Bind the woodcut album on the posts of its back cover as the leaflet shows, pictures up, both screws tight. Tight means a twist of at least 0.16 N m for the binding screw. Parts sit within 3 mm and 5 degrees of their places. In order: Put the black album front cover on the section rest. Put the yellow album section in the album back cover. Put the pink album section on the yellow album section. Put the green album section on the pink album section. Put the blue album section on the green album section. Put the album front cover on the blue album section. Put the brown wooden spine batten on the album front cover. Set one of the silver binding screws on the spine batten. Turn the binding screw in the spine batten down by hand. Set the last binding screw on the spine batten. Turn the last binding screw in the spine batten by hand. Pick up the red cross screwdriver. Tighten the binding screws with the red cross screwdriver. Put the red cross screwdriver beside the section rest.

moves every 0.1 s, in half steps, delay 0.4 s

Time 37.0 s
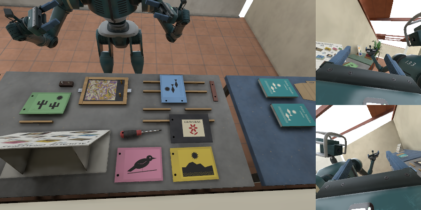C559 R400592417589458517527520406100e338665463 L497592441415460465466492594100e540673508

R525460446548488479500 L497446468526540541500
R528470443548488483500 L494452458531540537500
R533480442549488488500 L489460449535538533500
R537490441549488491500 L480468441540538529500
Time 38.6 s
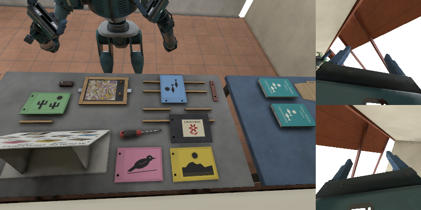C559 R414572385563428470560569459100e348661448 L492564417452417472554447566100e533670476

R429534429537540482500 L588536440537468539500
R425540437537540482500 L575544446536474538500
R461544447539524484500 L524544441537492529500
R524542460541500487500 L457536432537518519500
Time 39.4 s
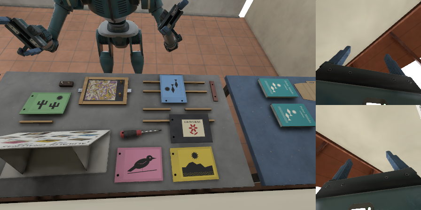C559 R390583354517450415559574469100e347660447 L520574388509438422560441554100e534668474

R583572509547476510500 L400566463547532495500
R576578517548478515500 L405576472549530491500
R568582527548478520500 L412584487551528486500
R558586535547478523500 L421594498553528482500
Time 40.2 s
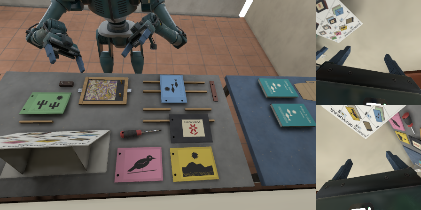C559 R425611354547516413550576541100e345643435 L479600370467500406565428478100e543648459

R494578565544486531500 L493598548554516474500
R482576569545488533500 L507594556554514471500
R472570573544488534500 L521588563554512471500
R461562576544488534500 L533580569555510470500
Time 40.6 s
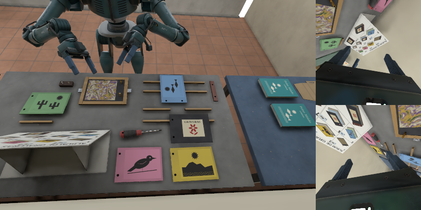C559 R432630365550553431529565571100e346638432 L468622375458542420546434441100e544640455

R454554577544488534500 L544572575554508468500
R447548577544488534500 L553564580554508468500
R441542580543490537500e493484498 L559554584554506471500
R438534579543490537500e483466498 L563542586555504473500e521464506
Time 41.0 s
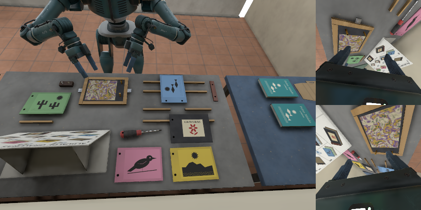C559 R427646380539582458508542590100e345635431 L471643388464578448526455414100e545636453

R453520559533494525500e483464498 L549526566543502480500e522458505
R478508526516498510500e492480499 L524510529
hold
hold
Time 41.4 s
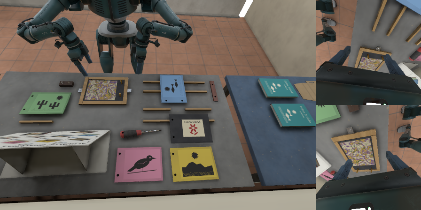C559 R416656398518598490493511599100e344632431 L482656405483597485513488402100e547633454

hold
hold
hold
hold
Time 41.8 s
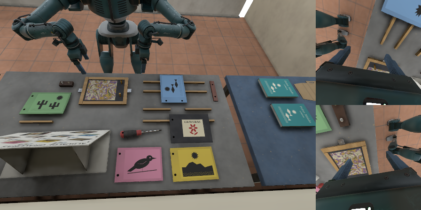C559 R412658403510599502490499600100e341627431 L487658411490599499512500401100e550628455

L499502498
hold
L500500500502500499500
hold
R502500499500500500490 L503500497500500500490
R516504492500502503500e514488489 L511502488499502498500e506486501
R537506482500504503500e532480476 L522504474500504497500e508476501
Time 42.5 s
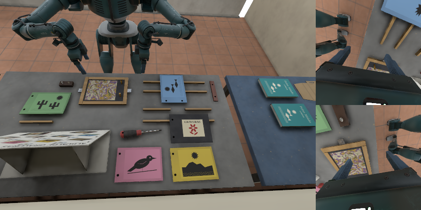C559 R412658403510599502490499600100e341627431 L487658411490599499512500401100e550628455

R565508469498506504500e562486465 L540508454500508497500e504480499
R589512458499508506500e594494457 L556512439499510496500
R601514450499510506500 L565514428499510493500
R605514448498510507500 L565512425499512493500
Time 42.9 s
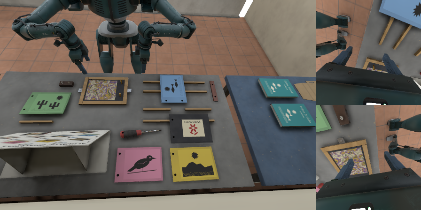C559 R414659402509600501491499600090e342626430 L489658409491600499511500401090e550627454

R601514450497510505500 L562512428499512493500
R594512457498508504500 L559510436501510494500
R571508467497506503500 L543508452499508496500
R546506477497504503500 L529506469497506497500
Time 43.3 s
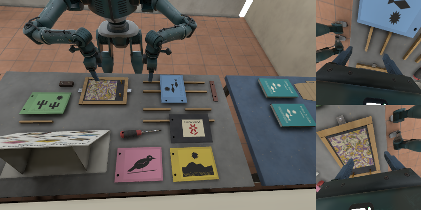C559 R433661393505600501498499600090e360624422 L500661396494600500504500400090e550624453

R520502489 L511502485
R505500496
hold
hold
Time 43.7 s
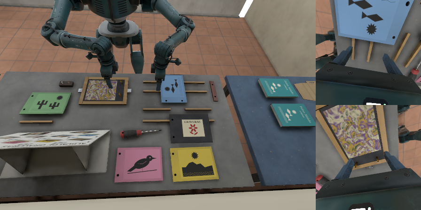C559 R450664385502600501503499600090e383622418 L510663384497600501498501400090e546622449

hold
B504503501
B511508502
B519514503
B526519503
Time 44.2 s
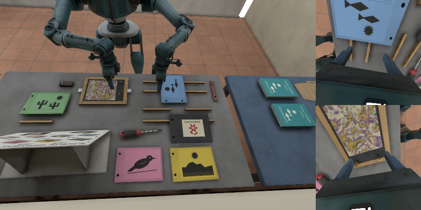C559 R452664383501600500503500600090e386621418 L512663382498600500496500400090e546622449

B531524504
L502500499 B537528505
B541532506
B545534507
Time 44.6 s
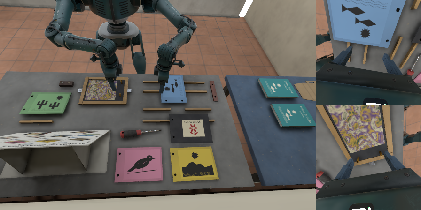C559 R456664380502600500503500600090e390621414 L516663379498600500497500400090e550622445

B547536507
B548537507
B548537507
B547536507
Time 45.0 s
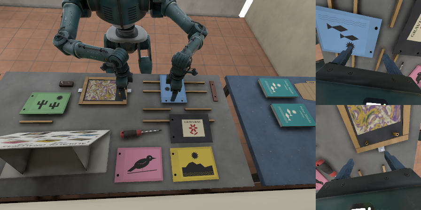C559 R471664366502600500501500600090e405621399 L531663366498600500498500400090e564622433

B545534507
B542532506
B538529506
B533525505
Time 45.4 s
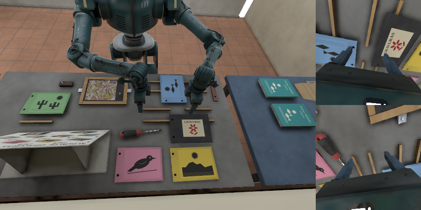C559 R493664348501600500499500600090e426621380 L553663349498600500501500400090e584622417

B527520504
B521515503
B513510502
B506505501
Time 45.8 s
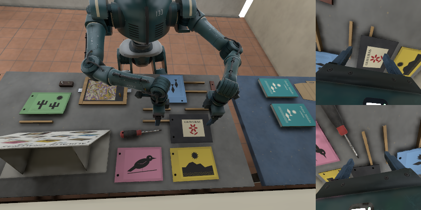C559 R512664332501600500497500600090e444621363 L572663334498600500502500400090e602622403

hold
hold
hold
hold
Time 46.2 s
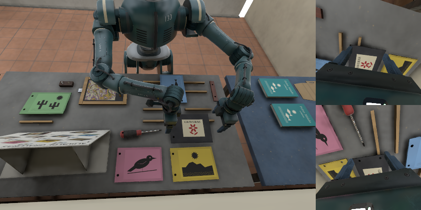C559 R522664324501600500496500600090e454621354 L582663327498600500503500400090e611622396

R504516505507500499500 L503516503508500501500
R508532509516500497500 L504532507516500500500
R508548509519500498500 L502550509517500499500
R506556508516500497500 L502558509516500500500
